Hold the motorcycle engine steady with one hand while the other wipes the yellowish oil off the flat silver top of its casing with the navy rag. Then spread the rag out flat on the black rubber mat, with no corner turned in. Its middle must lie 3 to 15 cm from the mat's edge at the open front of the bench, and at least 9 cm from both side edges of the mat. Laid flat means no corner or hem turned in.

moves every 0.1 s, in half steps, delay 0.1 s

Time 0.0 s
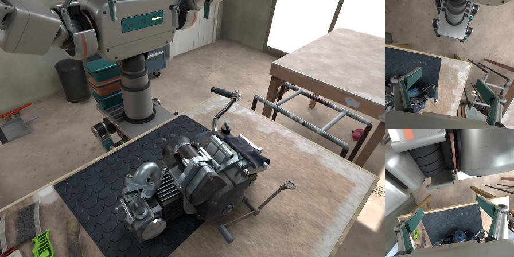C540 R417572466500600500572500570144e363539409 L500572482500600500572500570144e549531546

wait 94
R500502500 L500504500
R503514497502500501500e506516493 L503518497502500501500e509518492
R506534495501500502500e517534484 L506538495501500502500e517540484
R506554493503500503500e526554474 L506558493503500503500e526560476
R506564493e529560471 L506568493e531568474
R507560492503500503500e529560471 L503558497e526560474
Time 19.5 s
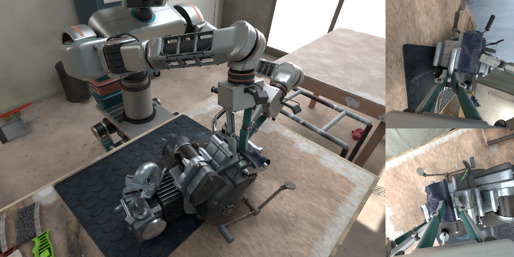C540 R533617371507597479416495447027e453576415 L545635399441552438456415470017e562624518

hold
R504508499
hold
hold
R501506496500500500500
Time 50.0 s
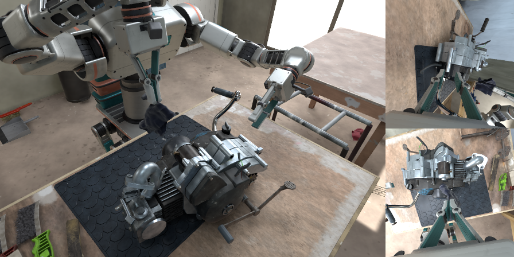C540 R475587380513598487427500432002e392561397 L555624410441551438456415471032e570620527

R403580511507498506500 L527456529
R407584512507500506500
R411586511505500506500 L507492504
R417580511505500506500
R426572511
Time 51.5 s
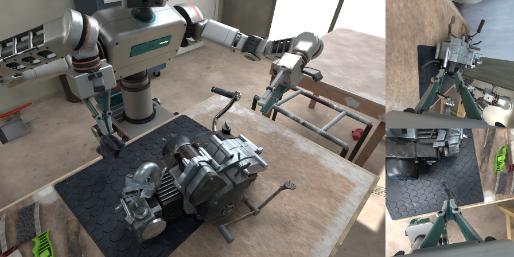C540 R441616384507599492428500431002e358582395 L561615416441551438456415472032e573614530

hold
hold
hold
hold
R510504507502494501500 L503494509
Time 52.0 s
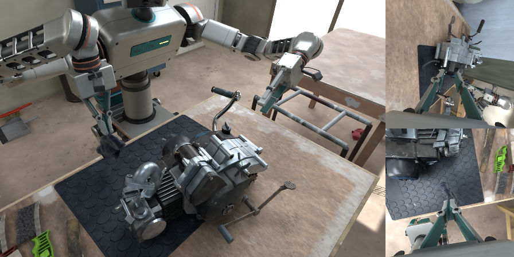C540 R441616384507599492428500431002e358582395 L561615416441551438456415472032e573614530

R523510515500486500500 L510488524
R547518533500476500500 L519474547
R565524547500466500500 L527464571
R579526557501458498500 L521456592
R586530561501454498500 L506456606500500500540
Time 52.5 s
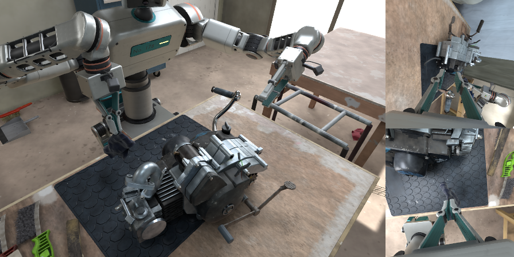C540 R448619388508599493437500422002e363582393 L564611423441551437456415472032e577614536

R587530564501454496500 L478466610500502500540e531524586
R587532564501454496500 L453474609500502500540e523534584
R580534559501456496500 L435484606502502501540e518538580
R572538553501460498500 L425486605502502501540e512534579
R550550536501470498500 L421488604502502501540e509532574
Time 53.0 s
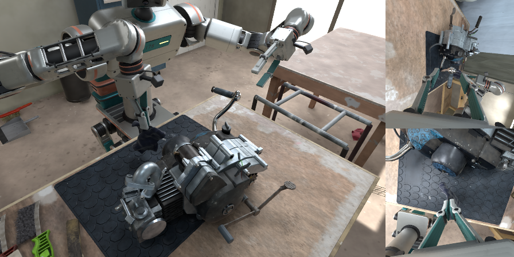C540 R467626402510599497467500406002e380582390 L559603447442552437455415472073e583619555

R528560519501482498500 L422488602502502501540e506526571
R504566501 L422490600501502502532
R489566488 L420488599
R476562476 L425488597
R466558467 L433490586
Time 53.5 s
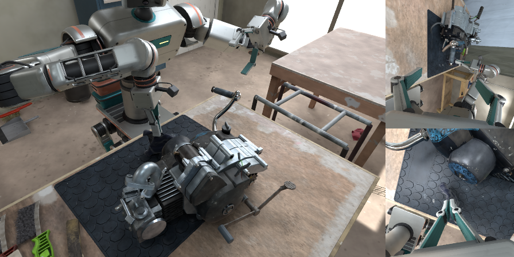C540 R473638406512599499481501402002e384587388 L542601469442552437456415471144e585625571

R460554461 L450494564
R456550458498498499500 L464496544
R456542458 L481496523
R454538457 L491498510500502500500
R454532457
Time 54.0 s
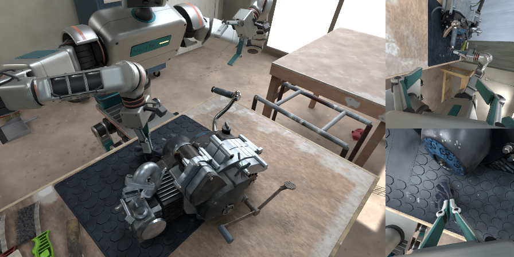C540 R464650398512599498481501402002e373594388 L531599483442552437456415471144e584627580

R456526458
R463520462
R469514470
R480510482
hold
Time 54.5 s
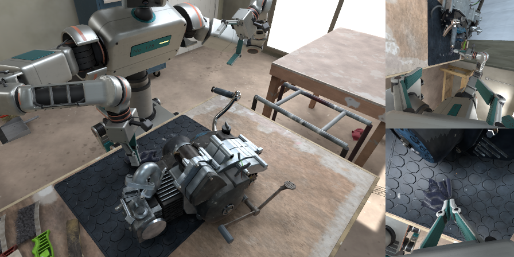C540 R455656389512599498481500402002e363598391 L531599483441552438455415472144e584626580

hold
hold
R489500501
R478500504500502500500
R463500504500506500500
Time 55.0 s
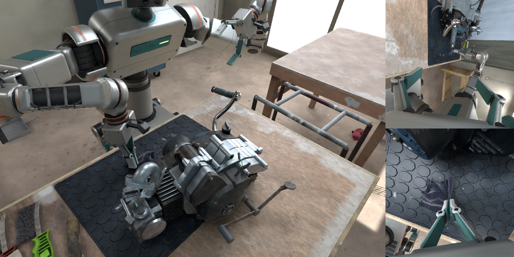C540 R454656388512599498481500402002e362598391 L531599483441552438455415472144e584626580

R455500503499510502500
R460502503499520502500
R468502501499530504500
R479502500499538504500
R484500499498540506500
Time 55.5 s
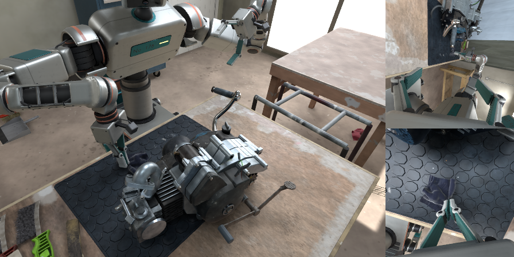C540 R446656389511599496470499405002e355599394 L531599483441552438455415472144e584626580

R486500498499536504500
R490500499499528504500
R494500500499518502500
R498500499
hold
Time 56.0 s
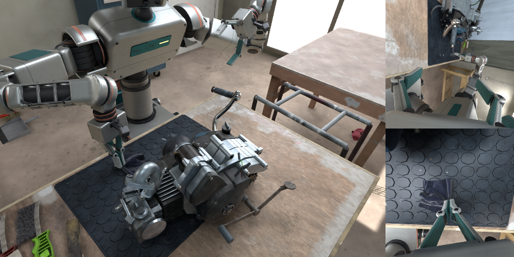C540 R443656389507600493448498415002e354599394 L531599483441552438455415472144e584626580

hold
R500500500500500500528
hold
hold
hold
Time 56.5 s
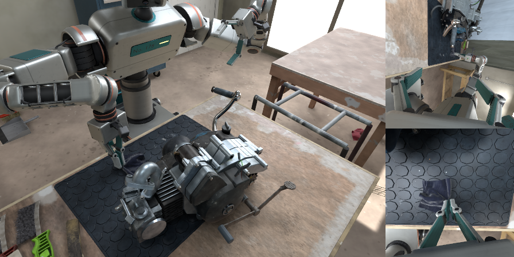C540 R443656389507600493447498415010e354599394 L531599483441552438455415472144e584626580

hold
hold
R498500499
R492502493
R485502487
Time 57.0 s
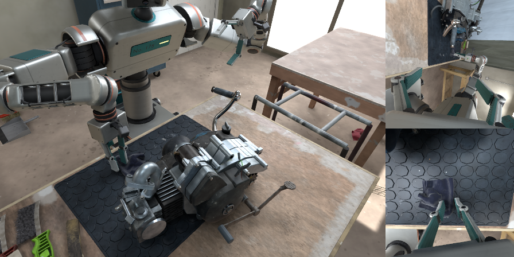C540 R443656389507600493447497415030e354599394 L531599483441552438455415472144e584626580

R484490485
R489474488
R501456498500504500500
R514448510502506501496e519474493
R535456531505514504500
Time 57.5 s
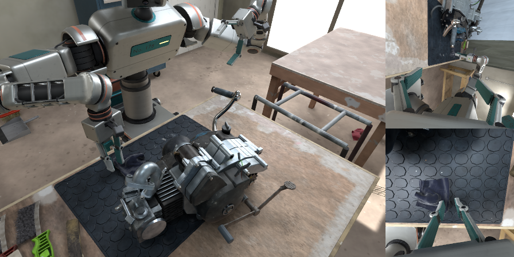C540 R440653386507600493446498416030e352599395 L531599483441552438455415472144e584626580

R555472548507522506500
R571486563508528507500
R574492566510530507500
R561494556509524505500
R542496540505516504500
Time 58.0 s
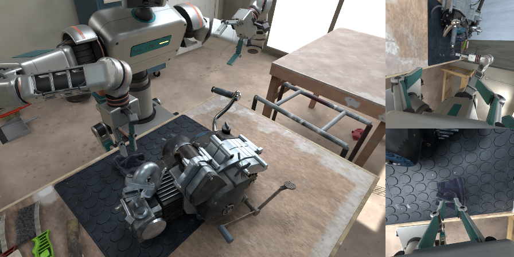C540 R452647396502600497433499425026e367594390 L531599483441552438455415472144e584627580

R523498521504510501500
R510500509502504501500
hold
hold
hold
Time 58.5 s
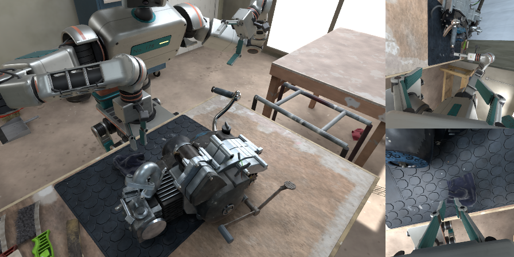C540 R458646402500600500428500431026e375593388 L531599483441552438455415472144e584626580

R498508501500508500500
R496516505500516500500
R493528508500526500500
R491534510500532500500
R491542510500530500500
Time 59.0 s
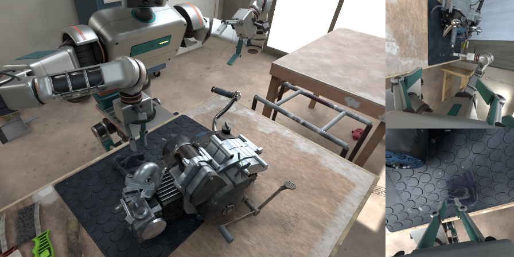C540 R457648402500600500422500437026e375594388 L531599483441552438455415472144e584627580

R493546508500522500500
R496542505500514500500
R499534502
R500520500
hold
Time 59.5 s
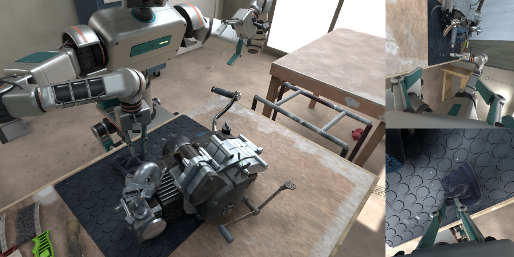C540 R456657404500600500413500450026e373599388 L531599483441552438455415472144e584626580

hold
hold
hold
hold
hold
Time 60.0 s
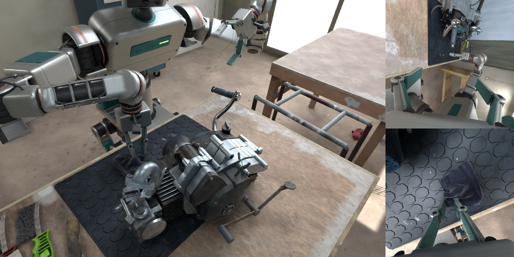C540 R456658404500600499413500450026e373600388 L531599483441552438455415472144e584627580

hold
R500502500
R500502500502500499474
hold
hold
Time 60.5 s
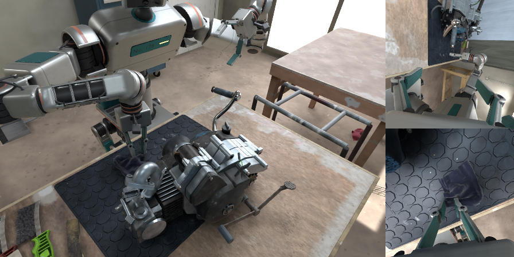C540 R456658404500600500413500450025e373600388 L531599483441552438455415472144e584627580

R500502500500498500500
hold
hold
R500502500
R500504500
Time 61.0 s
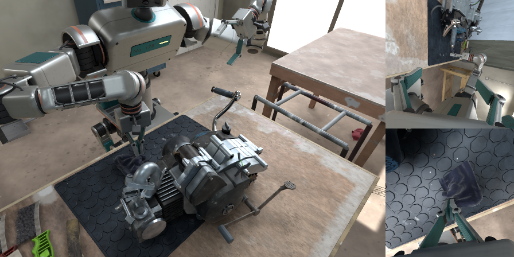C540 R456658404500600500413500450001e373600388 L531599483441552438455415472144e584626580

hold
hold
R500504500
hold
hold
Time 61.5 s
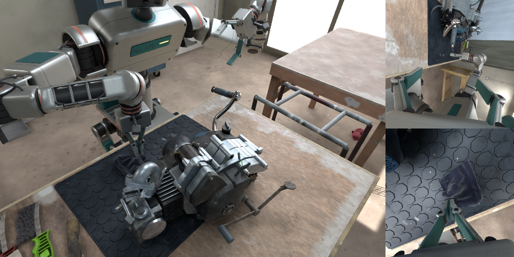C540 R456659404500600500413500450001e373600388 L531599483441552438455415472144e584626580

hold
R496494505
R491490510500496500500
R484490518500484500500
R481494523500472500500
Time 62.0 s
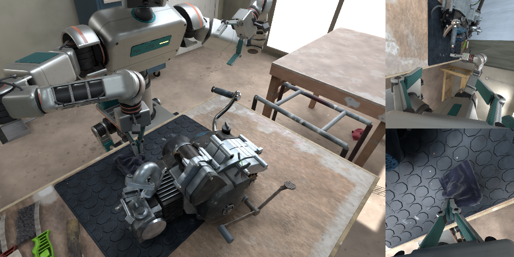C540 R455658405500600500414500449001e373600388 L531599483441552438455415472144e584627580

R477500529500462500500
R475502528502460501500
R478504525502466501500
R482504520500476500528
R490504514
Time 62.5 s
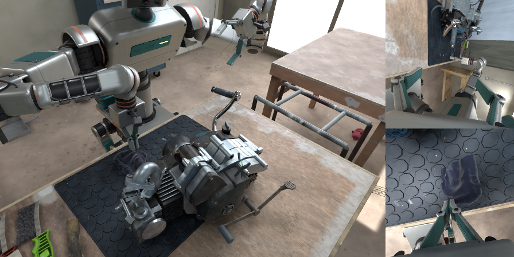C540 R450657410500600500429500430001e369599389 L531599483441552438455415472144e584626580

hold
R499502502
hold
hold
hold
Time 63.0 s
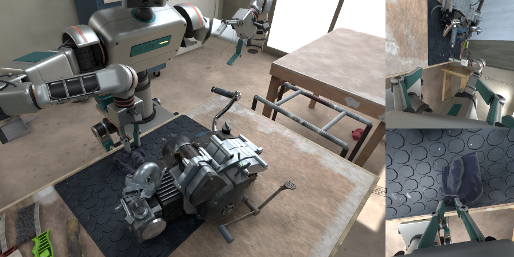C540 R449658412501600500433500426029e368599389 L531599483441552438455415472144e584626580

hold
R500498500
R500488500
R500476500
R501458496
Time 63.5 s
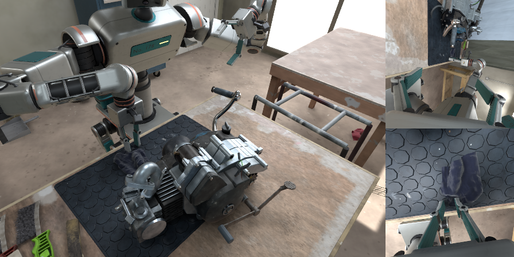C540 R449657412500600500433500426029e368599389 L531599483441552438455415472144e584627580

R507446490500502500496
R517450472501506502500
R528460456499510502500
R528476454500510500500
R521486465500508500500
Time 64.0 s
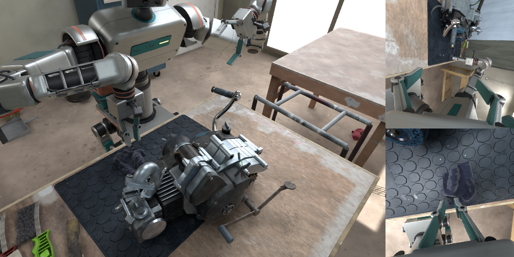C540 R451648408500600500431500428025e370595389 L531599483441552438455415472144e584626580

R513492479
hold
hold
hold
hold
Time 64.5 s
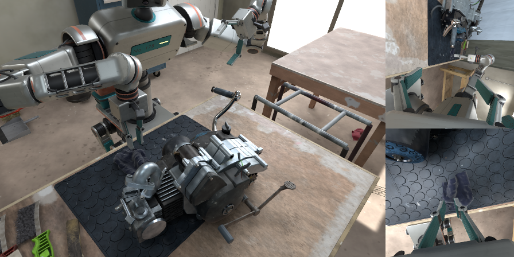C540 R454646403500600500428500430025e373594389 L531599483441552438455415472144e584626580

R502514501
R506528500
R511548499
R513558498
R509554498
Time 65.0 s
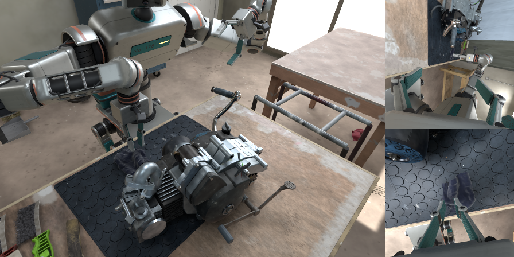C540 R455650403500600500428500430025e373596388 L531599483441552438455415472144e584626580

R504544499498502499500
R502526501
hold
hold
hold
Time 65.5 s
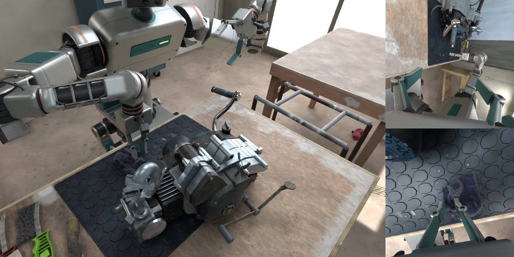C540 R457658403500600500428499431026e374600388 L531599483441552438455415472144e584626580

hold
hold
hold
hold
hold
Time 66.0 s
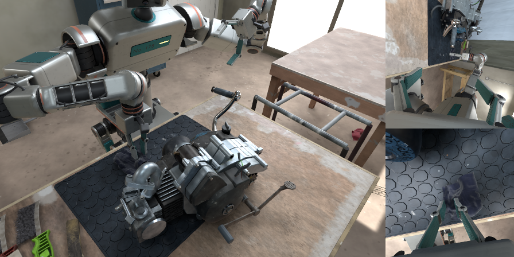C540 R457658403500600499428499431026e374600388 L531599483441552438455415472144e584627580

R500502500501500498490
R500502500501500498490
R500504500500500500490
R500502500
R500502500502498501492
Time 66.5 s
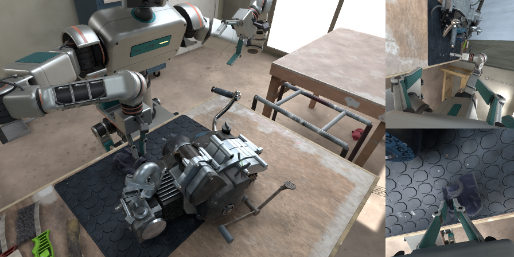C540 R456658403500600499427500431016e374600388 L531599483441552438455415472144e584627580

R500502500502498501492
R500502500500500500492
R500502500500500500495
hold
hold
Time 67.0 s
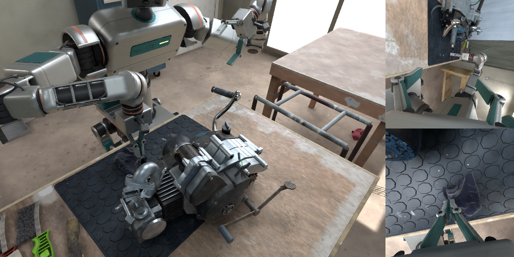C540 R456658403500600499428499431002e374600388 L531599483441552438455415472144e584627580

hold
R500502500
R500504500
hold
hold
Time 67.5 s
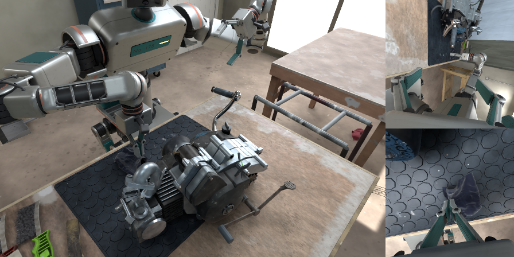C540 R456658403500600500428500431001e374600388 L531599483441552438455415472144e584626580

hold
R500500500
R500490500
R500482500
R500476500
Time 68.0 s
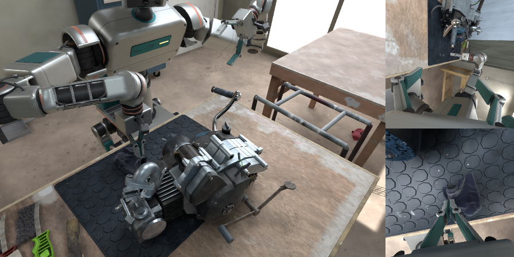C540 R456658403500600500428500431001e374600388 L531599483441552438455415472144e584627580

R500476500
R500476500
R500474500
R500480500
hold
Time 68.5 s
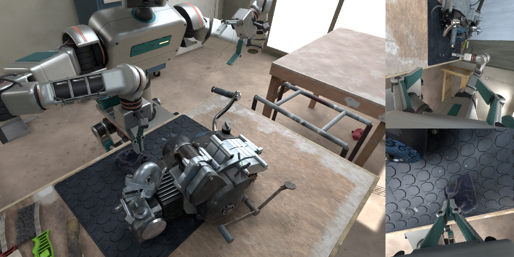C540 R456653403500600500428500431001e374597388 L531599483441552438455415472144e584626580

hold
hold
hold
R495498494
R488498486
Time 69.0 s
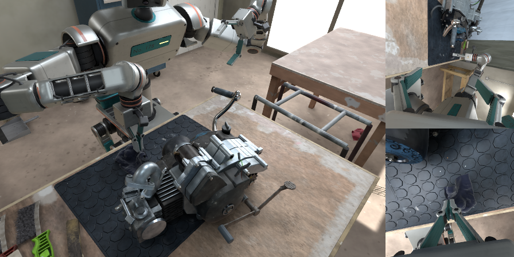C540 R456651403500600500428500431001e374597388 L531599483441552438455415472144e584626580

R472498469
R459496454
R452494444
R452494444
R461496455500500500500
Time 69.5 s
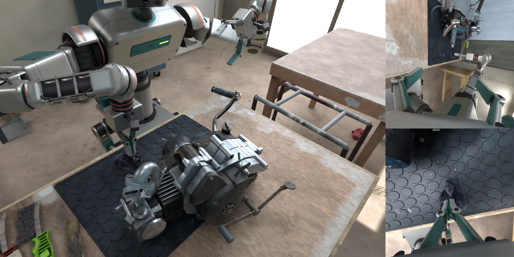C540 R450651396500600500428500431001e367597390 L531599483441552438455415472144e584626580

R473498471
R486500483
hold
R499500498
hold
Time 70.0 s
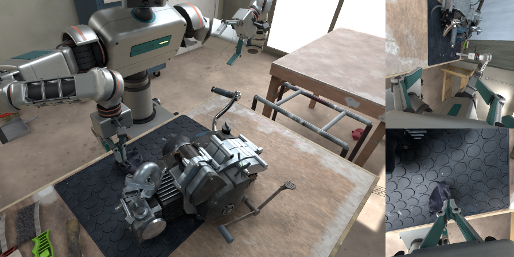C540 R445650389500600500428500431001e361597392 L531599483441552438455415472144e584627580

hold
hold
R499488498
R497472497
R494440492
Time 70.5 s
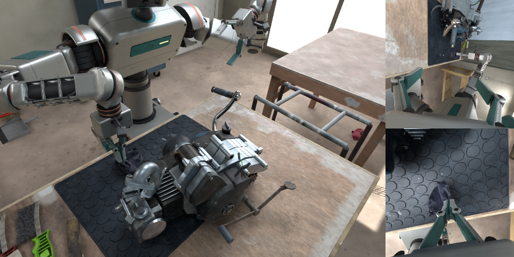C540 R444650389500600500428500431001e361597392 L531599483441552438455415472144e584627580

R491414489
R489390486
R491380489
R494374492
R497372497
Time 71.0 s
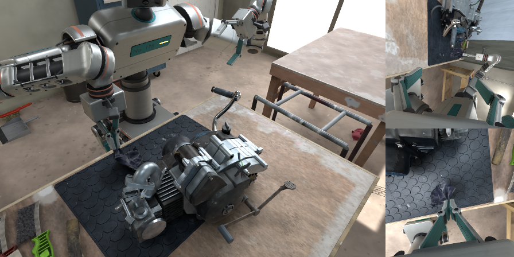C540 R443631387501600500428500431001e362590392 L531599483441552438455415472144e584627580

R498376499
R498388499
R500414500
R500442500
R500470500
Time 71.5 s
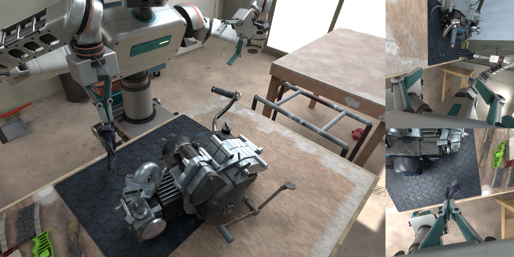C540 R442605386500600500428500431001e366576394 L531599483441552438455415472144e584627580

hold
hold
hold
hold
hold
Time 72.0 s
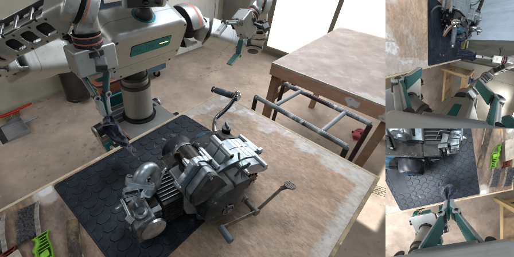C540 R442601386500600500428500431001e367573395 L531599483441552438455415472144e584627580

hold
hold
hold
hold
hold
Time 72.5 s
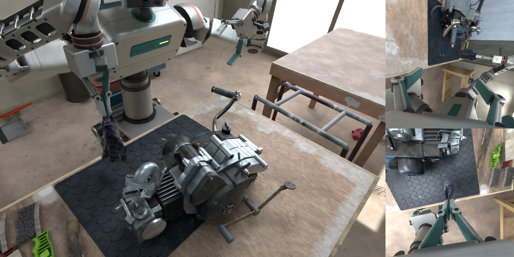C540 R442601386500600500428500431001e367573395 L531599483441552438455415472144e584626580

hold
hold
hold
hold
hold
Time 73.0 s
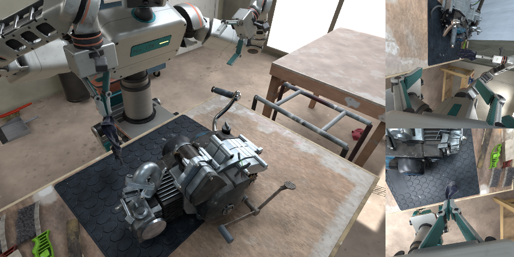C540 R442601386500600500428500431001e367573395 L531599483441552438455415472144e584626580

hold
hold
hold
hold
R492502491
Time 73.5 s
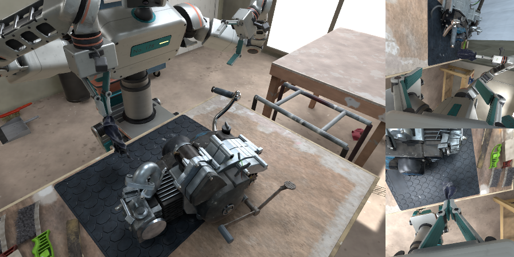C540 R442601386500600500428500431001e367573395 L531599483441552438455415472144e584626580

R481506480
R463512462
R451520448
R452528450
R465536463
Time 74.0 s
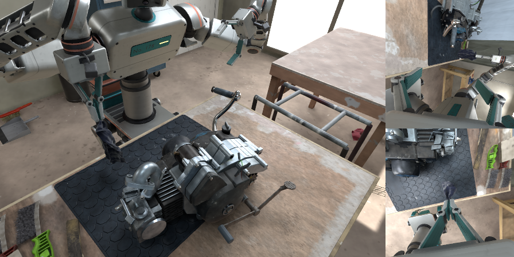C540 R437603380500600500428500431001e362575396 L531599483441552438455415472144e584627580

R488546486
R508554507
R526562524
R536564534
R542568540
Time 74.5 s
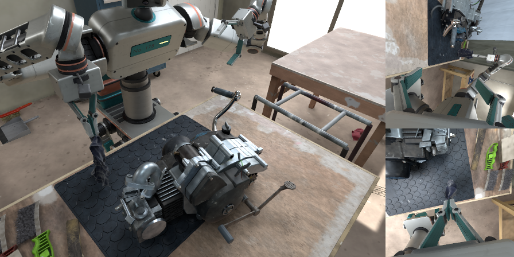C540 R435613378500600500428500431001e359581395 L531599483441552438455415472144e584626580

R547570545
R550572548
R552570551
R552570551
R552570551e536522486
